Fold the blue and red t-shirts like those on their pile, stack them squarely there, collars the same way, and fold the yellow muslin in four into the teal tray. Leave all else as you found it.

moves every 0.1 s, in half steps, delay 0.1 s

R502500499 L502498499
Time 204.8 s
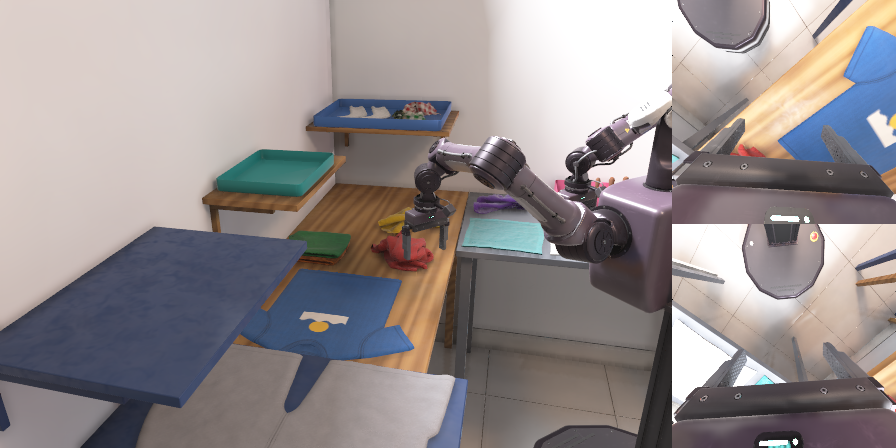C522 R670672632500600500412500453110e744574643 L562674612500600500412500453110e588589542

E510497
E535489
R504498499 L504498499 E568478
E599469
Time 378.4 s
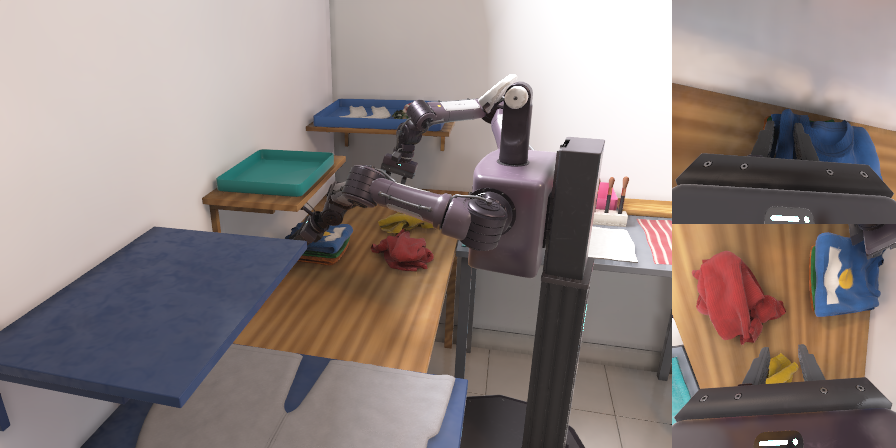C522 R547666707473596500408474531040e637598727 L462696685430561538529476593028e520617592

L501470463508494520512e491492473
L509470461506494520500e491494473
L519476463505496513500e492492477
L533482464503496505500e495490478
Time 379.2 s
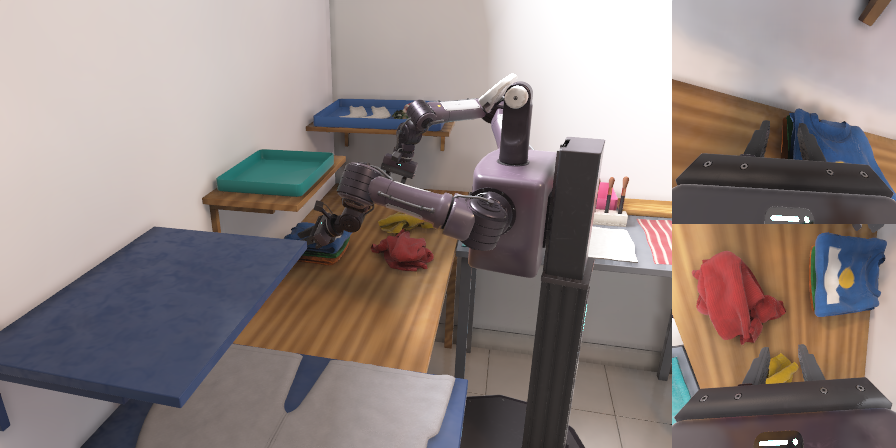C522 R547666707473596500408474531040e637598727 L471688671420548537527474593040e517611581

L558492465
L557492466503496496500
L553492463504494491500
L549490461505492484500
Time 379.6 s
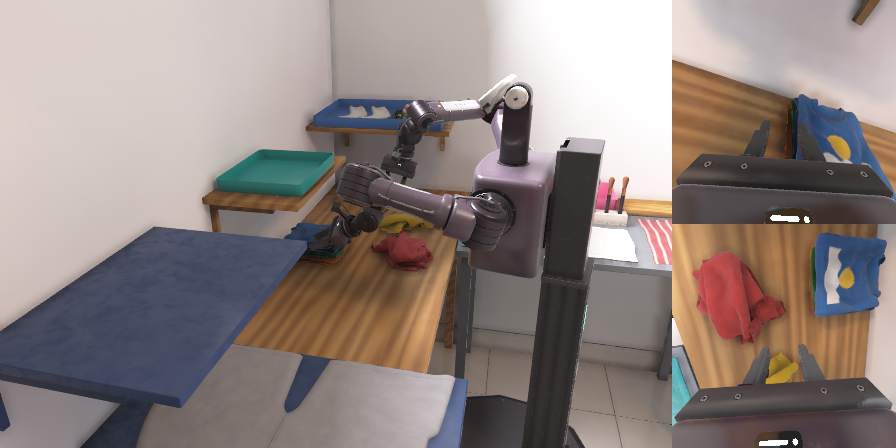C522 R547666707473596500408474531040e637598727 L484686664421549536525472593040e517611578

L547488460505490479500e499488480
L546484458506488477500e506466481
L545482456506488477500e514450484
L544480454506488477500e520442478
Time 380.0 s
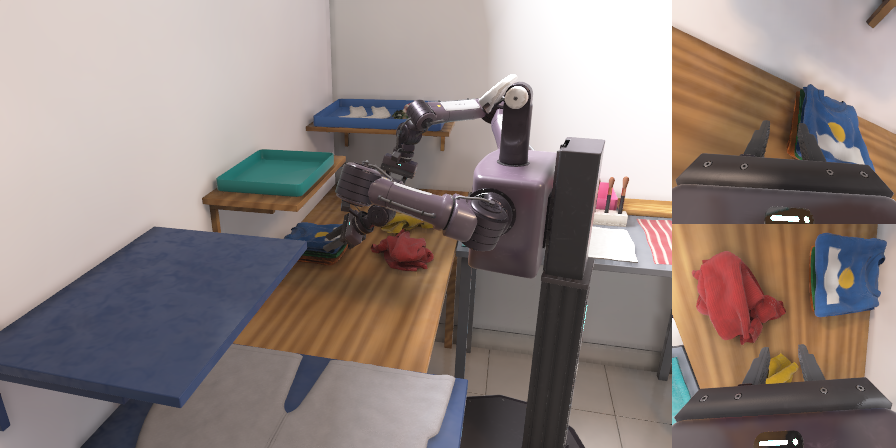C522 R547666707473596500408474531040e637598727 L494684656426558533514465593040e517608574

L541480454508488476500e524440472
L542478455508488476500e525442466
L542478455508488476500e522456459
L544480454506488477500
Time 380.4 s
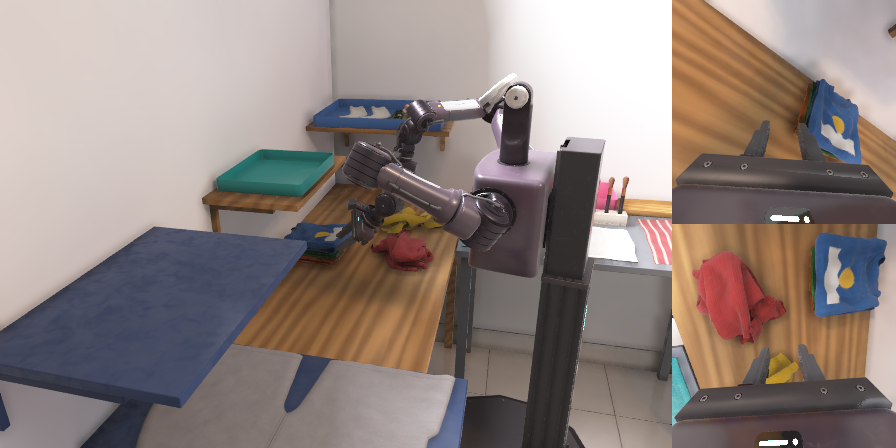C522 R547666707473596500408474531040e637598727 L503679646434569531499459591040e522594567

L544478454504488478500e513478452
L543478457501486477500e522468459
L545478456501484477500e519474463
L545480456500484478500e518480461
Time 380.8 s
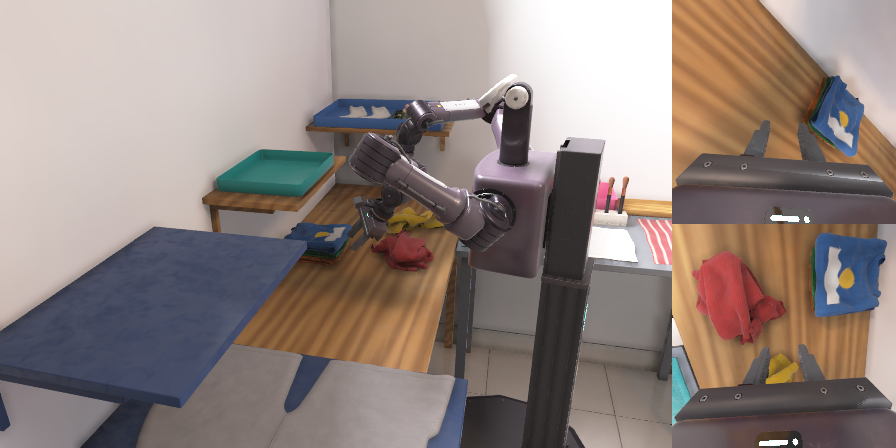C522 R547666707473596500408474531040e637598727 L513675636444579527483457589040e526588557

L543480457497486477500e525476462
L540482461498488479500e522482464
L534482466500488482500e512492467
L527488474500490487500
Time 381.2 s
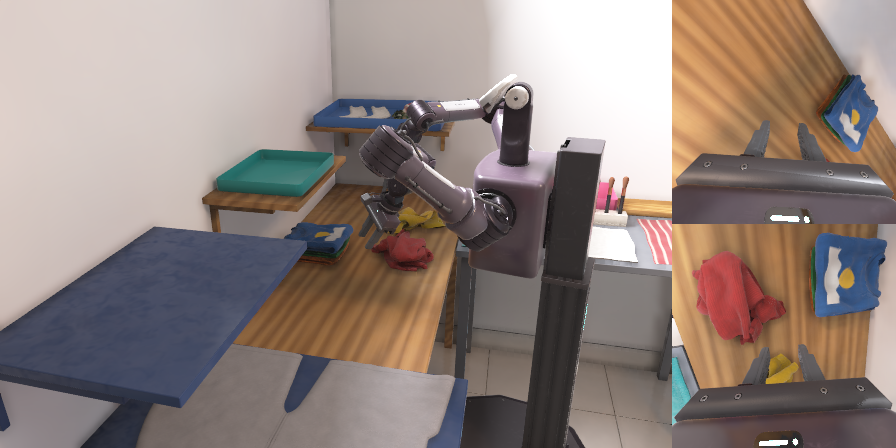C522 R547666707473596500408474531040e637598727 L522671628456587521467462586040e531583548

L518492482499494489500
L509496491
hold
L502498499
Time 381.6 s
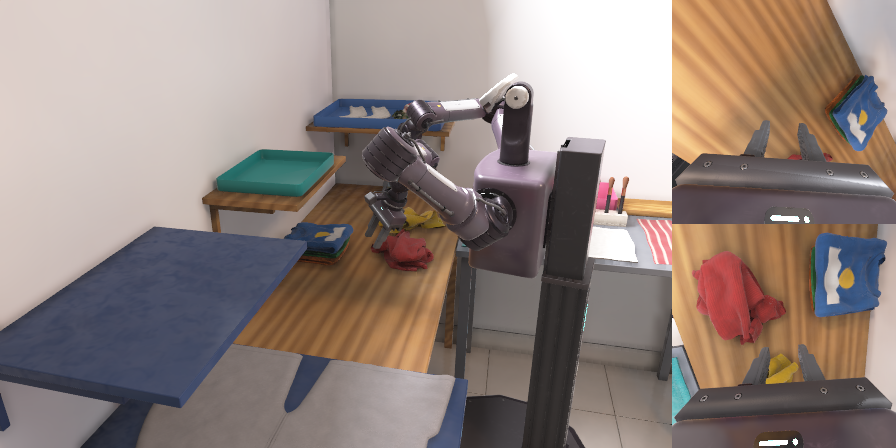C522 R547666707473596500408474531040e637598727 L526669624462590519460465585040e532583544

hold
R503500496500500500490
R504502495499504498500
R509508495500508496500
R512516494499512494500
